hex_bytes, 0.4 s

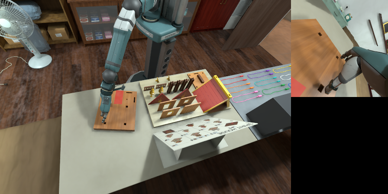R -188 734 354, -26 96 1, -3 0 -100, 72, tips 15 -12 123, 15 105 124, 6 43 74. Base. Camera 1588, 7 84 54, 100 -8 0

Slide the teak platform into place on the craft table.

8737F18C780080080040B800800800800800800800800800800800800
